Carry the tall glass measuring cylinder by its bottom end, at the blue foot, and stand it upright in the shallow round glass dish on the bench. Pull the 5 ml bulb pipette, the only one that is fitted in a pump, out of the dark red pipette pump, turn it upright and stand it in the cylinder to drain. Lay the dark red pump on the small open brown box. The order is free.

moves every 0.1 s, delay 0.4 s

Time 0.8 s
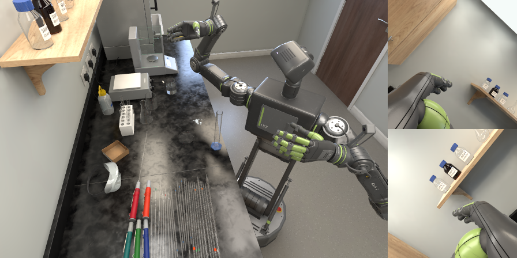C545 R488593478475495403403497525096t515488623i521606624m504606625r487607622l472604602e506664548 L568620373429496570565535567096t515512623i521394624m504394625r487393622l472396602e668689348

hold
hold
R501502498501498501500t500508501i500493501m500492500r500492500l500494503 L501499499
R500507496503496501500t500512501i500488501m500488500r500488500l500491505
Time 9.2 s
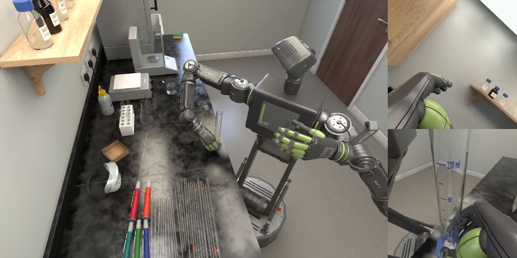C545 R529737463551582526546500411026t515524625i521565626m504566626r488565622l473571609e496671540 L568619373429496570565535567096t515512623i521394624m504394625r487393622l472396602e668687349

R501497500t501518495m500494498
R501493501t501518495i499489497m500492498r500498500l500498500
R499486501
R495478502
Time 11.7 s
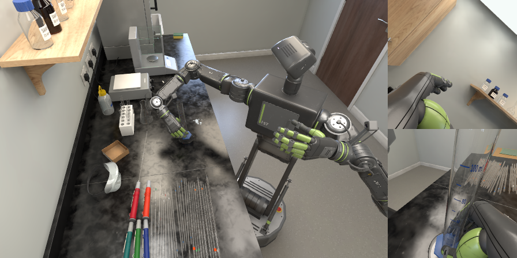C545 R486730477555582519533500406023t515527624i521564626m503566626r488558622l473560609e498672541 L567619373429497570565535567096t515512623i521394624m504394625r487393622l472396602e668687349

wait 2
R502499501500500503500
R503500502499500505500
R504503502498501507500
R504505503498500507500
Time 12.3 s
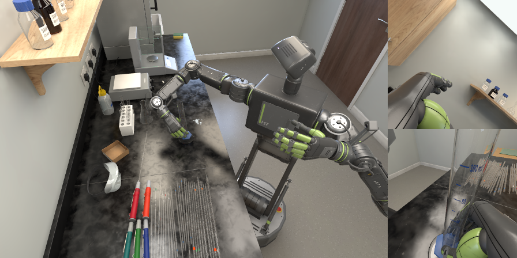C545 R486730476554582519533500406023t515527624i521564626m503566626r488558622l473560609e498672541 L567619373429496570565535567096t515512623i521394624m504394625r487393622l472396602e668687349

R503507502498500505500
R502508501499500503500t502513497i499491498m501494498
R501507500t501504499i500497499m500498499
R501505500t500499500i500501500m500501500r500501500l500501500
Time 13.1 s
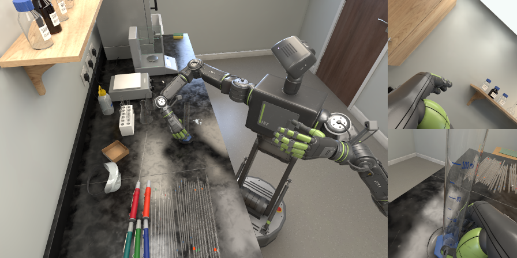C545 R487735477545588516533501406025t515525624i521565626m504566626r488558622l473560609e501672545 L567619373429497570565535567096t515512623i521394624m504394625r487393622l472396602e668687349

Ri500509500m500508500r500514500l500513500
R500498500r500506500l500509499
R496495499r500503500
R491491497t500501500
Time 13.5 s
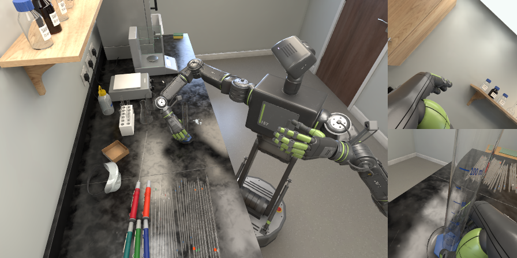C545 R487736477545588516533501406049t515514624i521579625m504579626r488574622l473574610e501672545 L568619373429496570565535567096t515512623i521394624m504394625r487393622l472396602e668687349

R484485494
R478481491
R471476489
R467473488
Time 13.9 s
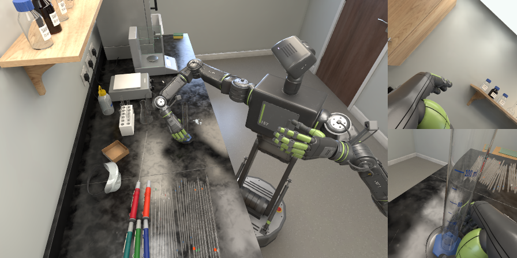C545 R484734477545588516533501406053t515513624i521580626m504580626r488581622l473582610e500672544 L568619373429496570565535567096t515512623i521394624m504394625r487393622l472396602e668687349

R472477490
R481484493
R491491497
hold
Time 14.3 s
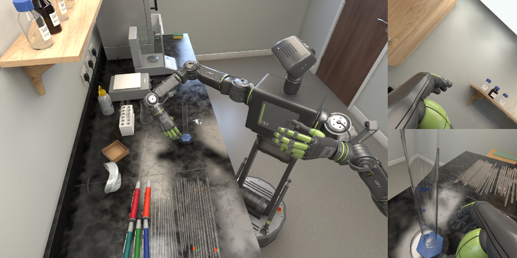C545 R472725472545588516533500406052t515513624i521580626m504580626r488581622l473583609e493671536 L567619373429497570565535567096t515512623i521394624m504394625r487393622l472396602e668687349

R502498500
hold
hold
Rt500497501i500504501m501502500r500499499
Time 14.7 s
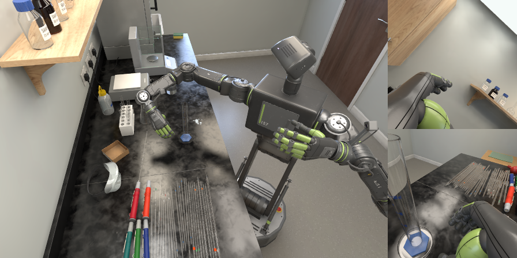C545 R466721470545588516533501406052t515514624i521580626m504580626r488581622l473583609e490670532 L567619373429497570565535567096t515512623i521394624m504394625r487393622l472396602e668687349

Rt500489501i501512501m501508500r500485495l500495500
Rt500481500i502519500m502517500r501466478l503474493
Rt500479498i502518498m502522499r502463458l506458473
Rt500484498i502512498m502518500r502477454l505465456
Ri501507498m501510499r502492470l502483460
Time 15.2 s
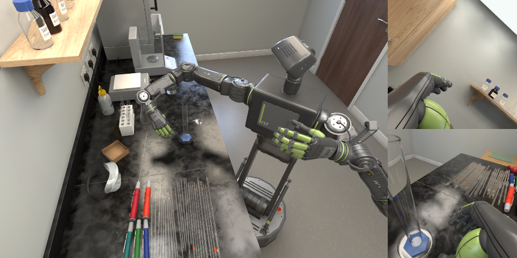C545 R466721470545588516533501406055t515512625i521583626m504581626r488580621l473583609e490670532 L567619373429497570565535567096t515512623i521394624m504394625r487393622l472396602e668687349

Rl501497479
Rr500500498
Rt500510501i500495500m500494500r500500496l501501496
R500498497500502500500t500517501i500489500m500488500
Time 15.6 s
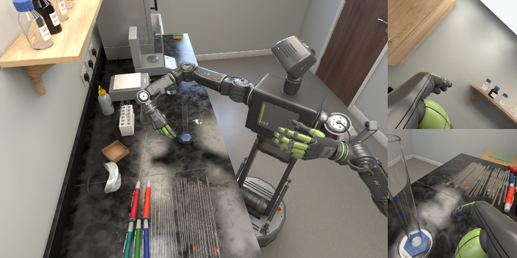C545 R467721470545588516533501406096t515489623i524604625m506604626r490541575l479539575e490670532 L568619373429496570565535567096t515512623i521394624m504394625r487393622l472396602e668687349

R499497494501504499500m500487500r500500497
R497495488502507497500t500513500m500488500
R494494483503511496500t500514500i500492499m500488500
R492492477504514495500t500515500i500488500m500488500
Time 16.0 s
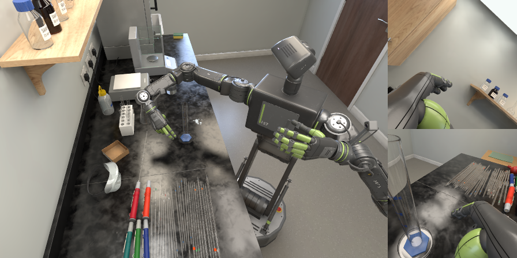C545 R467721470545588516533501406093t515493624i523599626m506603625r490540568l479539561e490670532 L567619373429496570565535567096t515512623i521394624m504394625r487393622l472396602e668687349

R492491474505516494500t500507500i500488500m500488500
R491491472505517494500t500503500i500488500m500489500
R491491472505517494500t500502500i500495500m500495500
R490490472505518494500i500495500m500496500
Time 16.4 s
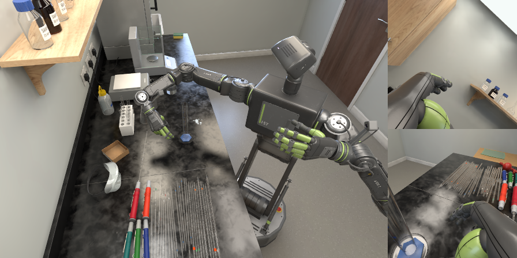C545 R464719464551585513521503402060t515512624i524588625m506586625r490540566l479539560e488669528 L567619373429497570565535567096t515512623i521394624m504394625r487393622l472396602e668687349

R490490471505518494500t500499500i500499500m500499500
R491490472505517494500t500504500i500496500m500496500r500500499l500500499
R491491472505517494500t500499500i500499500m500499500r500500499l500499500e494494487 Le500499500
R491491472505518494500t500506499i500497499m500497499l500500499e494493486
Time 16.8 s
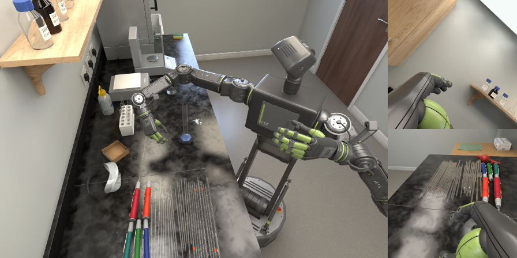C545 R461716453560580507499509400043t515517624i524576625m506575625r490540566l479539560e485668524 L567619373429496570565535567096t515512623i521394624m504394625r487393622l472396602e668687349

R491490472505518494500t499500500i500501500m500502500r500500501l500500501
R492490472505517494500t500500501
R492490472505517494500t500498501
R492491473505518495500
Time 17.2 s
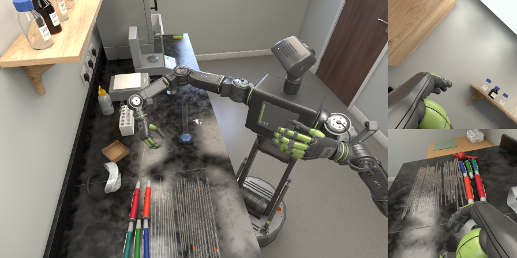C545 R456712439568573494472519406038t515519624i524573625m506572625r490540566l479539559e481666517 L567619373429497570565535567096t515512623i521394624m504394625r487393622l472396602e669687349

R492492474505517497500
R493494476506516500500
R495496479507515503500
R497498482508513506500
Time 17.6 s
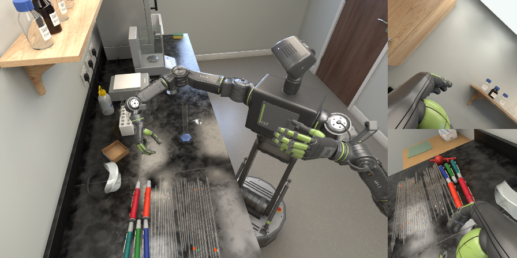C545 R452708427572568483454528416039t515520625i524574625m506574625r490540566l479539560e480664512 L567619373429496570565535567096t515512623i521394624m504394625r487393622l472396602e669687349

R497499484509512509500e499487491
R497500485509512512500e499484490
R497501486510511513500e499486488
R498502486510511513500
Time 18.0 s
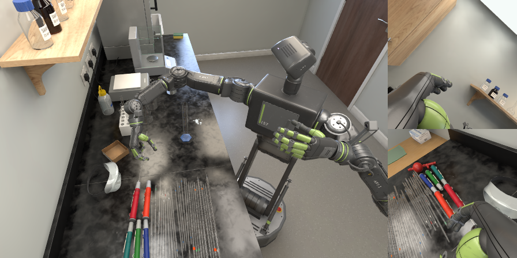C545 R448706416567569473436535432039t515520625i524574625m506574625r490540567l479539560e479662508 L567619373429497570565535567096t515512623i521394624m504394625r487393622l472396602e669687349

R498502485510511513500
R498501485510511513500
R498502486510511513500e498491475
R497502486510512513500
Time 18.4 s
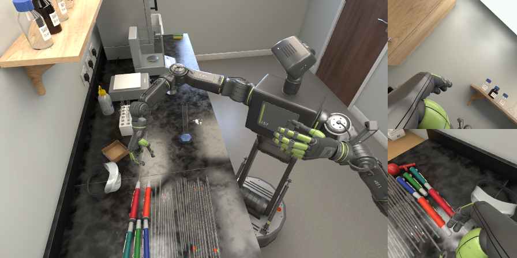C545 R446708409548584473418531451039t515520625i524574625m506574625r490540567l479539560e478655502 L568619373429496570565535567096t515512623i521394624m504394625r487393622l472396602e669687349

R498503486510512513500
R498502486510511513500e500495466
R497503485510511512500e501500464
R496507485509510511500e503500463
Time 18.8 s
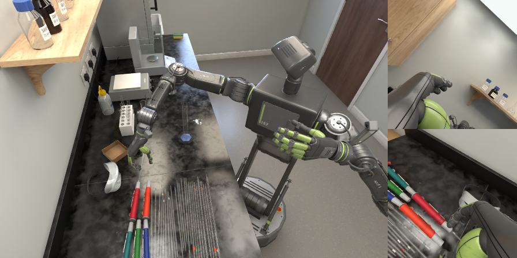C545 R443709403527594480407520469039t515520625i524574625m506574625r490540567l479539560e478650492 L568619373429496570565535567096t515512623i521394624m504394625r487393622l472396602e669687349

R495511486507508510500e504501463
R493518487506506508500e505504466
R491523488504505506500
R490525490
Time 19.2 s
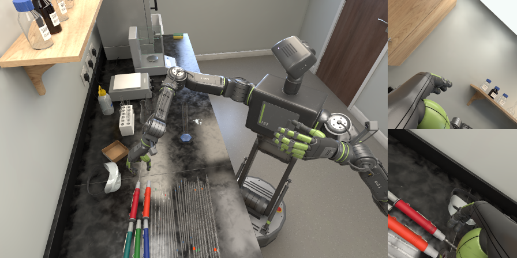C545 R441711398509599490401507485039t515520625i524574625m506574625r490540567l479539560e478649482 L568619373429496570565535567096t515512623i521394624m504394625r487393622l472396602e669686349

R490524493501501501500
R493518496
R496511497
R499505499
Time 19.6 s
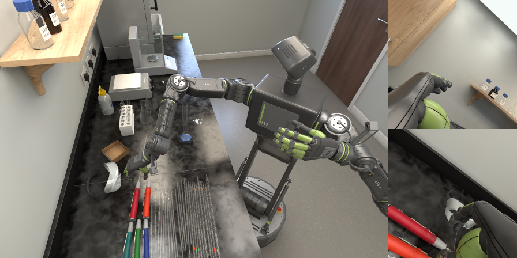C545 R438719391496600499400496495039t515520625i524574625m506574625r490540567l479539560e480651467 L568619373429496570565535567096t515512623i521394624m504394625r487393622l472396602e669687349

hold
hold
hold
hold
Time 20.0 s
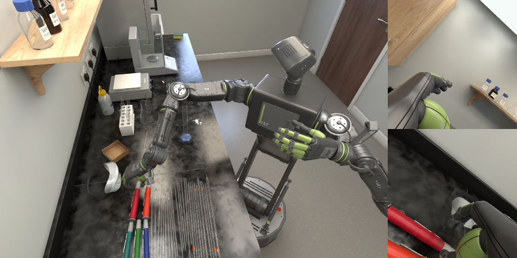C545 R434728389495600500400495496039t515520625i524574625m506574625r490540567l479539560e480656462 L568619373429496570565535567096t515512623i521394624m504394625r487393622l472396602e669686349

hold
R500498502
R499498502
hold
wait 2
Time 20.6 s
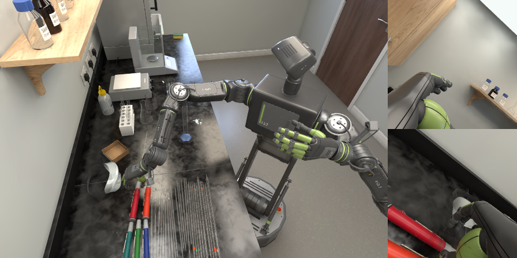C545 R434728389495600500400495496039t515520625i524574625m506574625r490540567l479539560e480656462 L568619373429496570565535567096t515512623i521394624m504394625r487393622l472396602e669687349

R500507500
R498515498
R497522498
R498525498
R499524499
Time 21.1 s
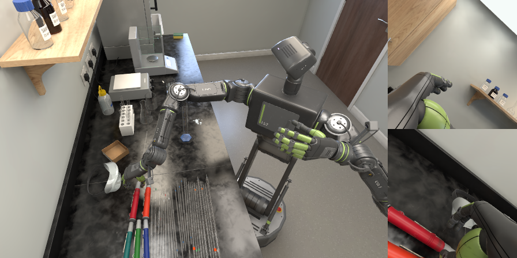C545 R434728389495600500400495496039t515520625i524574625m506574625r490540567l479539560e480657462 L568619373429496570565535567096t515512623i521394624m504394625r487393622l472396602e669687349

R500519500
R501513501
R501508501
R501503501
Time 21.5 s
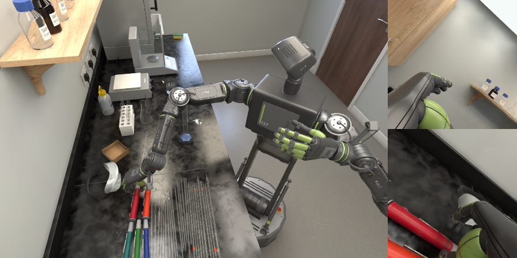C545 R432738388496600500400496496039t515520625i524574625m506574625r490540567l479539560e481663458 L568619373429496570565535567096t515512623i521394624m504394625r487393622l472396602e669687349

hold
Rt501500500
hold
Rt501501500
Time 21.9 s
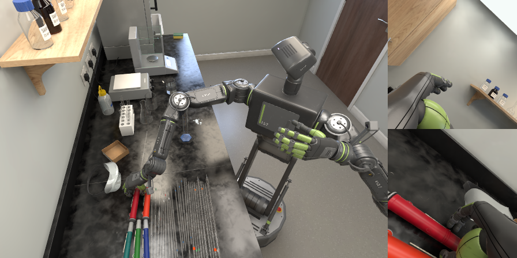C545 R432743387495600500400495496039t514520625i524574625m506574625r490540567l479539560e481665458 L568619373429496570565535567096t515512623i521394624m504394625r487393622l472396602e669686349

R501502502t501506499i500498500m500498500r500500499l500500499
R501501502500500501500t501512498i500495499m500495499r500500497l500500497
R500500501t502517496i499492498m500493498l501500497
Rt502518496i499492499m500492498r500500497
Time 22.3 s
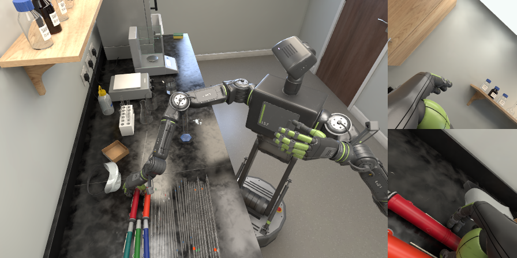C545 R432743387496600500400496496039t514520624i524574625m506574625r490540567l479539560e481665457 L568619373429496570565535567096t515512623i521394624m504394625r487393622l472396602e669687349

R500499501t501513497i499492499m500493499r500500497l501501497
R501498502m500494499r500500497
R501496502t501513497i500491498m500493498r500500497
R501491501t501514496i499490498m499492498r500500497l500500498
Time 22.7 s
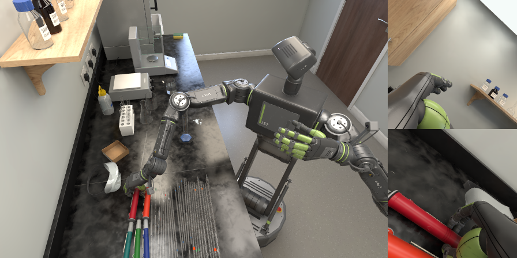C545 R432743387495600500400495496024t515530623i523569624m506569624r490540564l479539557e481665458 L568619373429496570565535567096t515512623i521394624m504394625r487393622l472396602e669687349

R501483501t501515496l500500498
R501476501i499491498r500501497l500500498
R501469501
R501465501t502516495l500501498e501482504
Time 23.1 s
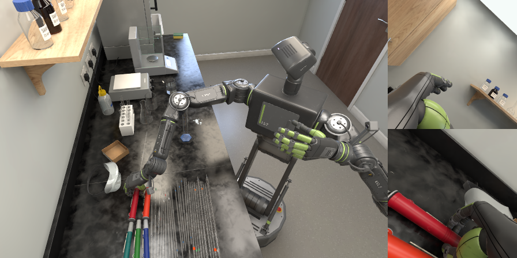C545 R432742388495600500400495496023t515530623i524568625m506568624r490540560l479540554e481665458 L568619373429496570565535567096t515512623i521394624m504394625r487393622l472396602e669687349

R501470501
R501480501r499501499
R501490501
hold
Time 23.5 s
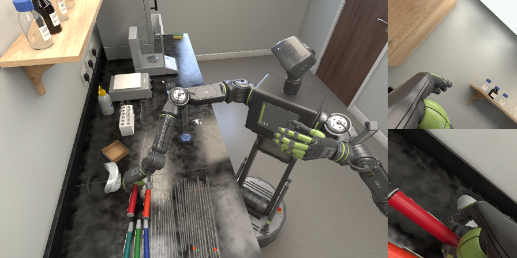C545 R432730388495600500400495496023t515530624i523567625m506567625r490541557l479541552e480659461 L568619373429496570565535567096t515512623i521394624m504394625r487393622l472396602e669687349

Rt501516495r500502499
hold
R501497501 Lt500495501i500505501m500506500r500506500l500504502
R501493502 Lt500489501i500512501m500512500r500512500l500509505
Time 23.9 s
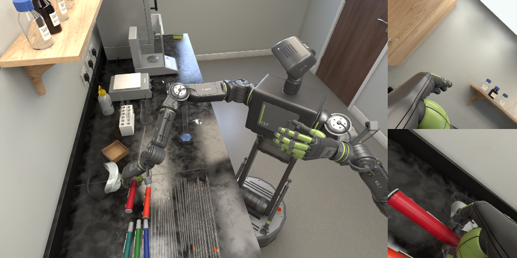C545 R432725388495600500400495496023t515530624i523567625m506567625r490541557l478541551e480656461 L568619373429496570565535567096t515512623i521394624m504394625r487393622l472396602e669687349

R502486503 Lt500488501i500514501m500512500r500512500l500508504
R504477505 Lt500487500i500512500m500512500r500512500l500506503
R505467506 Lt500488500i500511500m500512500r500512500l501508503
R506458508500500499500e502479511 Lt500488500i500511500m500512500r500512500l501508503
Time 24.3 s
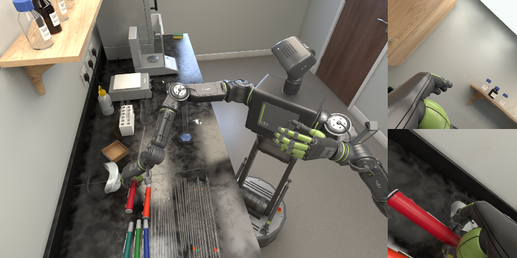C545 R432724388495600500400495496023t515530624i523567625m506567625r490543556l478541551e480656462 L568619373429496570565535567092t515507624i521400626m504400625r488399622l472400604e669687349

R508451510499499499500 Lt500487500i500511500m500512500r500512500l500510502
R510446510498498499500 Lt500489500i500511500m500512500r500512500l500513500
R512445510497498498500 Lt500490500i500512500m500512500r500512500
R513444509495497497500e503481516 Lt500491500i500512500m500512500r500512500l500509499
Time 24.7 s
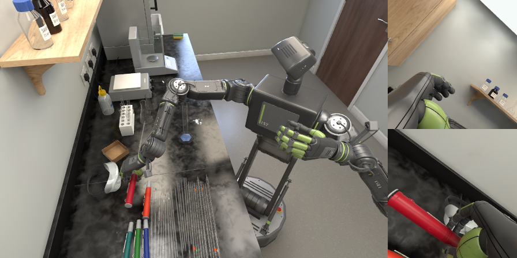C545 R434711390495600500400495496023t515530624i523567625m506567625r490543556l478541551e480650466 L568619373429496571565535567061t515491624i521416626m504415625r488415622l473410609e669687349

R514445508494496496500e504482517 Lt500491500i500506500m500505500r500505500l500510500
R516445507493495496500e505483516 Lt500497500i500504500m500505500r500505500l500506500
R517446506492495496500e505485515 L500499502t500497500r500502500l500505500
R517446506492495495500e505487513 L498500505500500498500i500503499m500501499l500503500
